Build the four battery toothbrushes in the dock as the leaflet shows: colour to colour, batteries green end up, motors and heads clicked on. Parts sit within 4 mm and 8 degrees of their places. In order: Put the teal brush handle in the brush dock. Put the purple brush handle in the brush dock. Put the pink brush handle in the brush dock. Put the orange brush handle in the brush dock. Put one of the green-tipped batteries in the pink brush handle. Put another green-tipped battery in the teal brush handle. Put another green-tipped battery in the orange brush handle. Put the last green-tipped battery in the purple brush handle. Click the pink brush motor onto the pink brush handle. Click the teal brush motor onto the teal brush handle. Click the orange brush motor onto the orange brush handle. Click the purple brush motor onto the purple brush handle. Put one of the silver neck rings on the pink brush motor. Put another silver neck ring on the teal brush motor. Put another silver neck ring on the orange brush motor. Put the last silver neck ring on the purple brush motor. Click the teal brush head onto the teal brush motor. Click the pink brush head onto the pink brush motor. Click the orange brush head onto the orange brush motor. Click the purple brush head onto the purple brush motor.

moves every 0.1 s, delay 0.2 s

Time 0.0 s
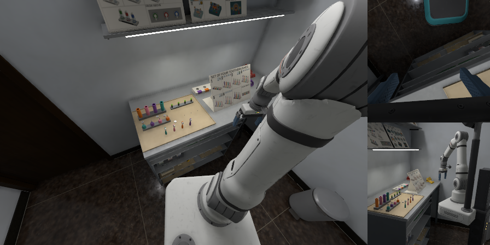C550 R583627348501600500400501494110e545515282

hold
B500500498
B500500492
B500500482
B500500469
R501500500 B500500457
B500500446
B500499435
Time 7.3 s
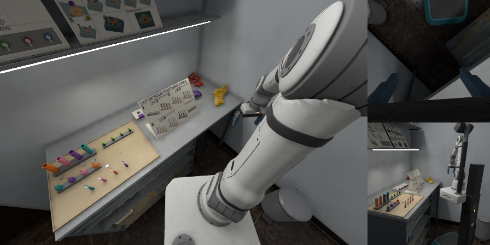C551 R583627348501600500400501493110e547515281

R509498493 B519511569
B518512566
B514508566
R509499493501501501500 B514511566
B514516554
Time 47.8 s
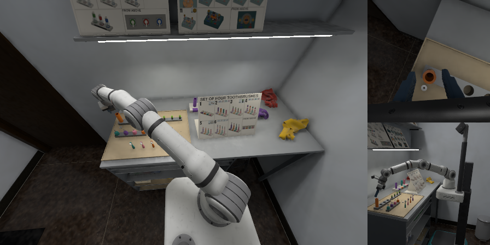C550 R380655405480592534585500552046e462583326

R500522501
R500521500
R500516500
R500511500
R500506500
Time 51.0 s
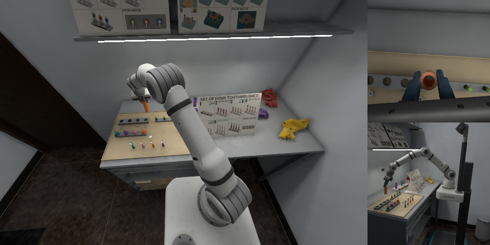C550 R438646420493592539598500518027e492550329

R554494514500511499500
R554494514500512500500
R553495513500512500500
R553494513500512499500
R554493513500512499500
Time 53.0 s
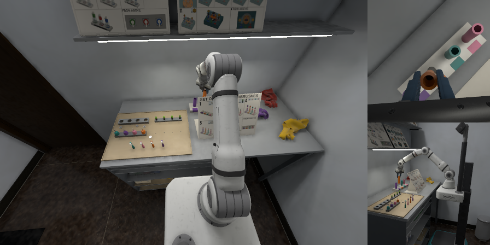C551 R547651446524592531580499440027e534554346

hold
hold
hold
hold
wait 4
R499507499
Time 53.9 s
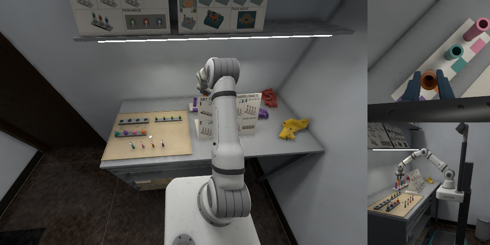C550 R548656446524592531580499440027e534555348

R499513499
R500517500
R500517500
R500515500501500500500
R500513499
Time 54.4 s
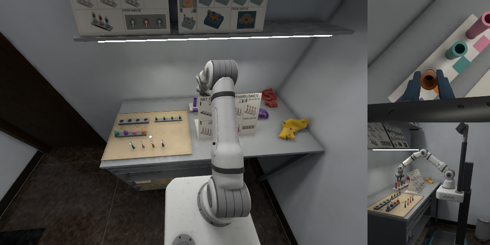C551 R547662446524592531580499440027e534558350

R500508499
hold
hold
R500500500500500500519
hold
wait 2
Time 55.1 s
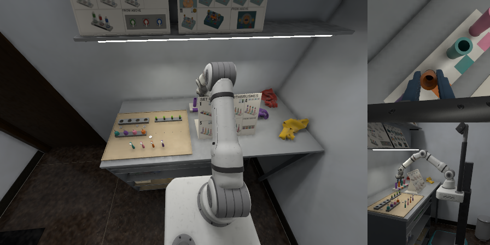C550 R547666446524592532580500440027e534560351

hold
hold
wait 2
R500488500
R500474500
R500459499
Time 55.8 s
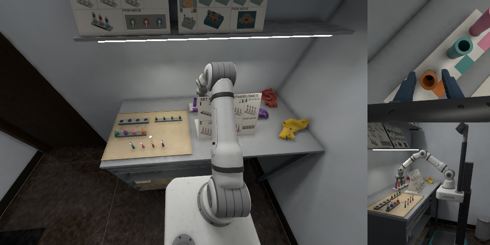C551 R547666446524592532580500440046e534559350

R498451498
R491449494500498500500
R482453488500497500496
R471463480500496500500
R462476474500494499496
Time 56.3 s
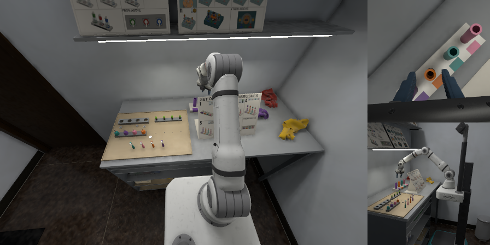C551 R545642444524592533581500441046e532546340

R456490471501492499500
R455499470501492500496
R455504470500492500500
R455507470500492499500
R456513471501491500500
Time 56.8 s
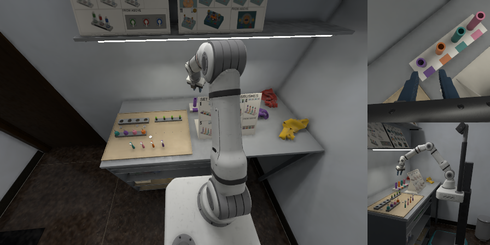C550 R523634430520591537588500452035e524535327

R459520473501491500496
R465531477501493500500
R470540481500494500500
R479546486500496500500
R487547491500497500500
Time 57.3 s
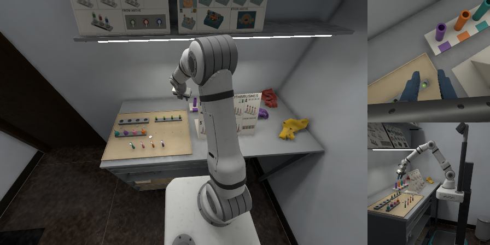C550 R501645416515590541594500466031e514535324

R493539495
R498527498
R500513499
hold
hold
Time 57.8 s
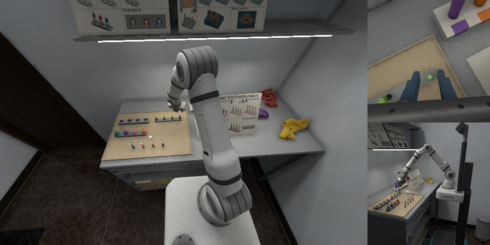C551 R495666412514590541595499469031e509543332

hold
R500507501
R500516501
R500521501
R500521500
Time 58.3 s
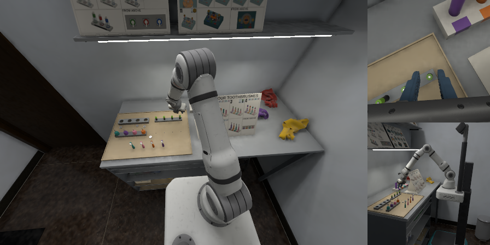C550 R495669413514590541595500469031e509545333

R500516499
R500511499
R500505500
hold
hold
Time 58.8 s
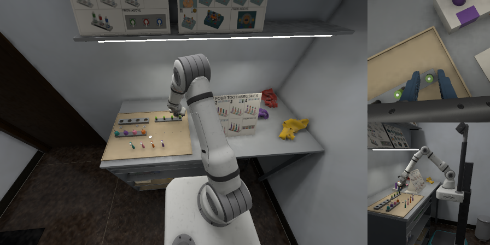C550 R495677412514590541595500469031e507549337

R500500499500500500469
hold
R500500500
hold
hold
hold
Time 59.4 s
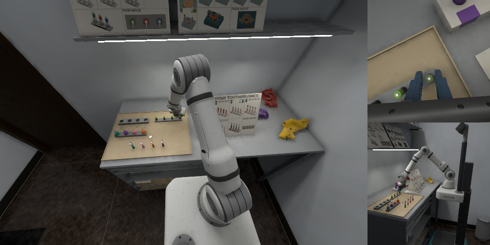C550 R495677412513590541595500469014e507549337

hold
hold
R500491500
R500481500
R501474499
R500470500
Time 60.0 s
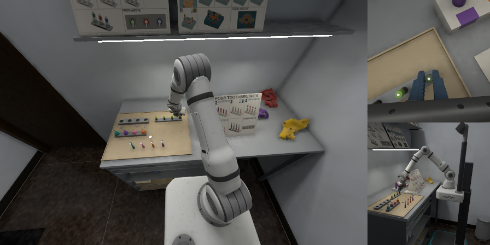C551 R495673412514590541595500469013e508547335

R500462500
R501454500
R503449502
R507450505500501500500
R514458511500502500500
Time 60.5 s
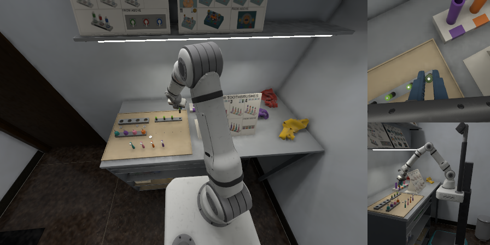C550 R496651413514590542595500469013e513536325

R521469517500502500500
R530483523500503500500
R536493528500504500500
R541498529500504500500
R544498528500504500500
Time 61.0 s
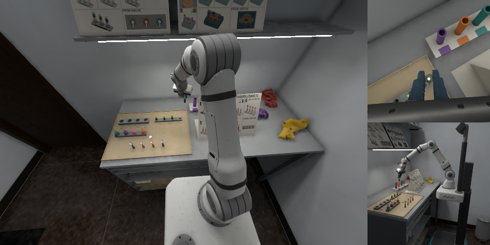C550 R509637423515590541593500464013e520533324

R546498526501504500500
R547497524501504499500
R548498522500504499500
R548498521500504500500
R549498518501504500500
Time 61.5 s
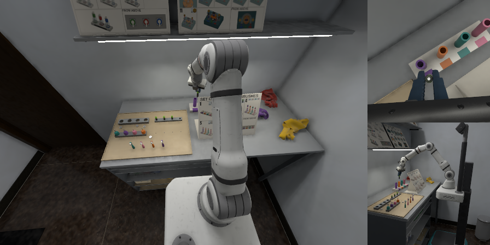C550 R534636437519590539591500458013e530539332

R550497516501503500500
R551497514500503500500
R551498512500504500500
R551498510500504499500
R550497508500503499500
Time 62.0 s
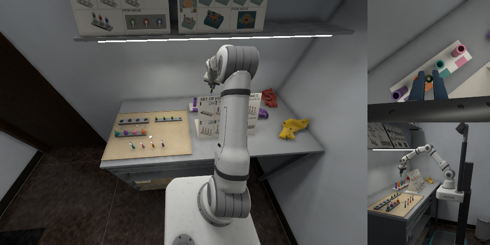C551 R562635445521590538587500452013e542544338

R546499506500503500500
R539504503500503500500
R528517502
R518529502
R509530501
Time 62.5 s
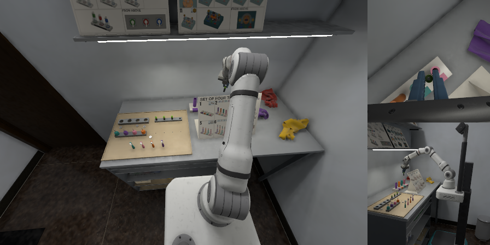C550 R585637448523590537585500447013e552550342

R503523500
R500511499
hold
hold
hold
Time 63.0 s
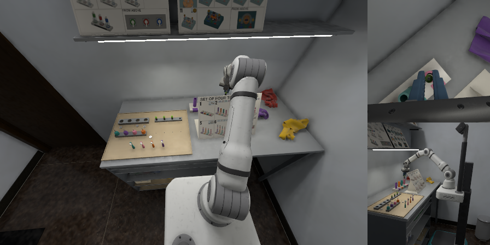C550 R587648448523590537585499447013e554555345

R500504500
R500510500
R500513500
R500513500
R500516499500501500500
R500519499
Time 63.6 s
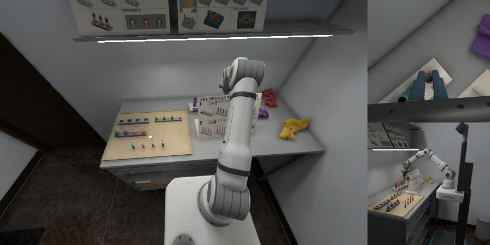C550 R587652448523590537585500447013e554557347

R500517500
R500511500
R500505499
hold
hold
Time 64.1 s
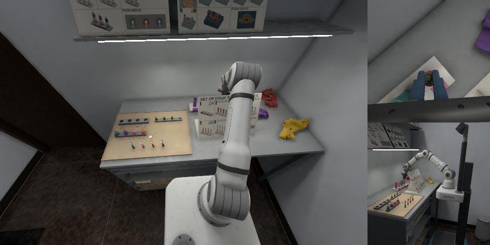C551 R587660448524590536584500447013e555560349

hold
R500500500500500500517
hold
hold
R500499500
hold
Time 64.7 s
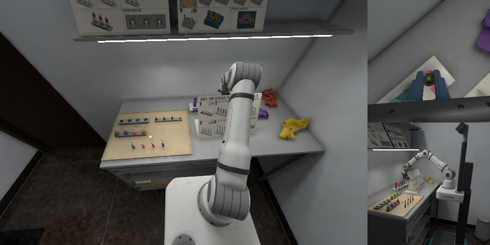C550 R587660448524590537584500447026e555560349

hold
hold
R499488500
R498476500
R492467499501499500500
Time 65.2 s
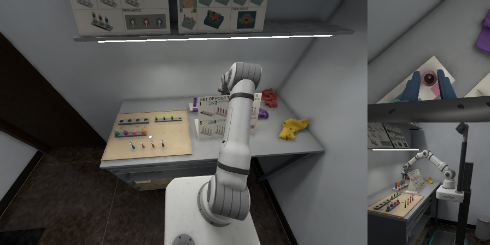C551 R587660448524590536584500447030e554559348

R484466498
R472476497500498500500
R462489496499497500500
R454497495500496500500
R450499494500496500500
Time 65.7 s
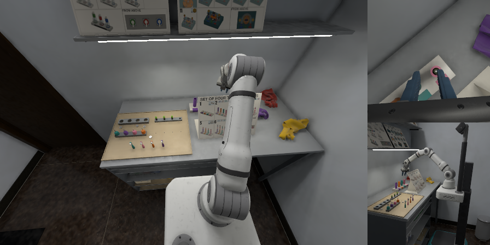C550 R578645447523590538586500449030e548551343

R448499492500496500500
R448500490500496500500
R449500488500496500500
R449500487500496500500
R449499486500495500500
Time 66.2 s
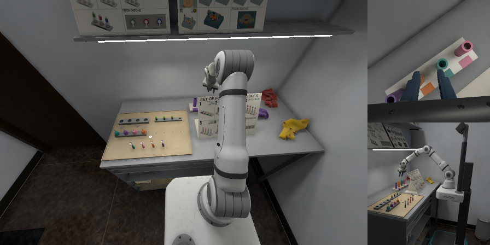C551 R550645443520590539589500455030e535545339

R449500484499495501500
R450500482500495501500
R451499481500496500500
R452499479500496500500
R452499478500495500500
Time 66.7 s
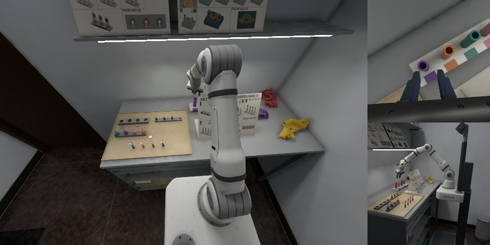C550 R522645435516590541593500463030e523541333

R453500476500495500500
R454500474499495501500
R455500473499495501500
R458502473500495500500
R464512476500495500500
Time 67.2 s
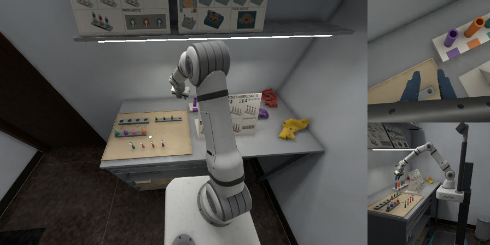C550 R496644422512590542596500472030e513537326

R472523481500496500500
R482536488
R489542493500499500500
R494537497500499501500
R498525499500499501500
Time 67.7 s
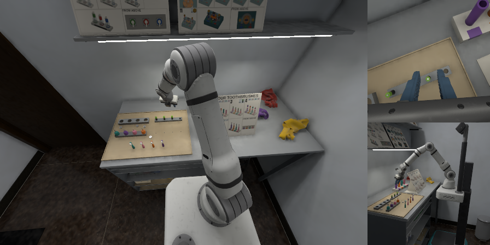C550 R481656412510590543598500478030e504541327

R501512499
hold
hold
hold
R500508500
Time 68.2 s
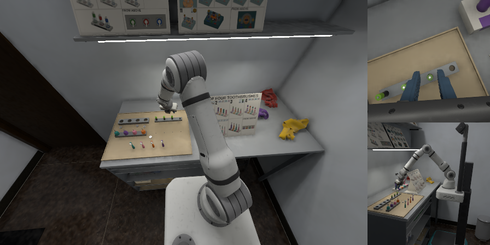C550 R480666412509590543598500479030e503544330

R500516500
R500521500
R500521500
R500516500
R500511500
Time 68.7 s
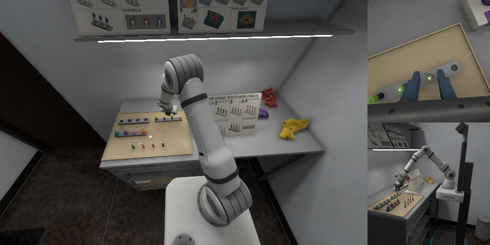C550 R480674411509590543598500479030e501549334

R500505500
hold
hold
R500500499500500500470
hold
hold
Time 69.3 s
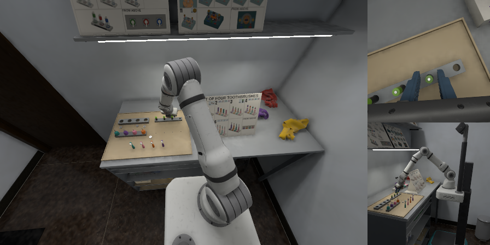C550 R480677412509590543598500479030e500551335

hold
hold
hold
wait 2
R500491500
R500481500
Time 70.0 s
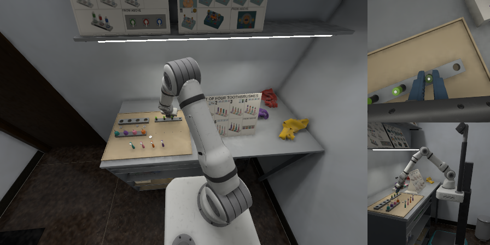C550 R480677411509590543598500479013e500551335

R501474500
R502471501
R505465505
R510462509500501500500
R519471515499503500500
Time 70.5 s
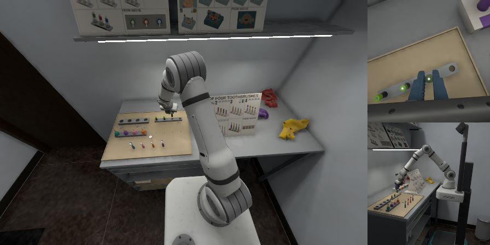C551 R481663412509590543598500479013e504543329

R527484522499503500500
R535491528500504500500
R541491529501504499500
R544490528501504499500
R545491527500504500500
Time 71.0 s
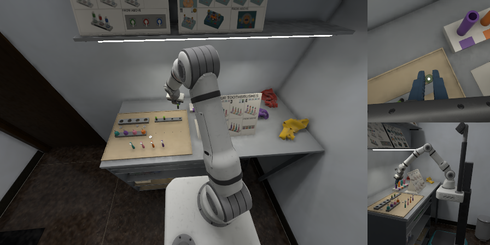C551 R497653424512590542596500473013e513541331

R546491525500504500500
R547491523500504500500
R547490520501504500500
R548490519501504500500
R549490517500504499500
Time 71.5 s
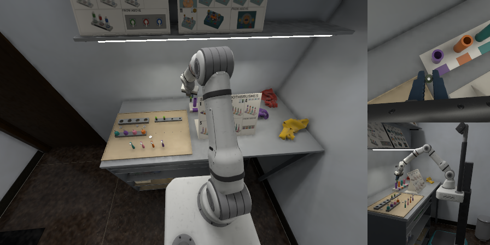C550 R522648437515590541594500466013e525544337

R550491514500503499500
R551491512500503500500
R551490510500504500500
R549491508501504500500
R545493507501503500500
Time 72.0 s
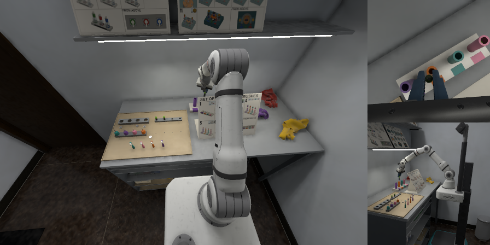C550 R550643445518590540591500460013e537546340

R535499504500502499500
R524507502500502499500
R513514501
R506517500
R502512500
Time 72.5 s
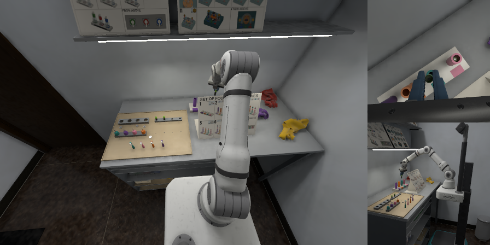C550 R567644447520590540590499456013e545549342

hold
hold
hold
R500504500
R500510500
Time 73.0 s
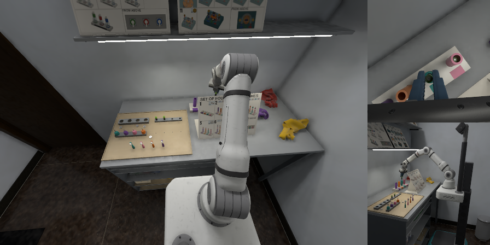C550 R567647447520589540590499456013e545550343

R500513499
R500513499
R500516500
R500519500
R500517500
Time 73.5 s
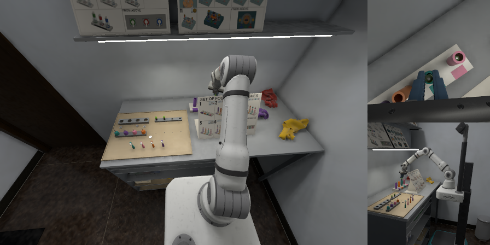C550 R567654447520589540590499456013e545553346

R500511500
R500505500
hold
hold
hold
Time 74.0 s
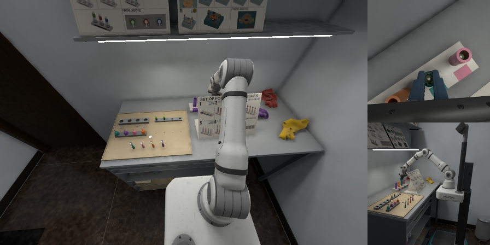C550 R567660447520589540590499456013e545556347

R500499499500500501517
hold
hold
hold
hold
R500500500
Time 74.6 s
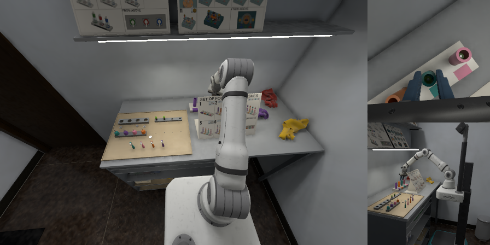C550 R567660447519590540590500456030e546555347

hold
hold
R499489500
R497479499
R489478499500499500500
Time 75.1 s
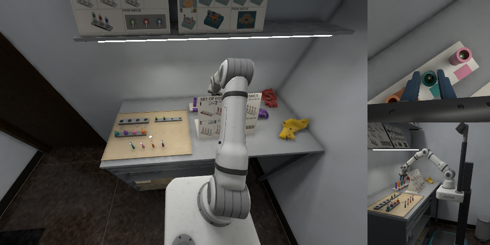C551 R567660447519590540590500456030e545555347

R480486498500498500500
R468495497500497500500
R458503495500496500500
R452506493500495500500
R449507491499495500500
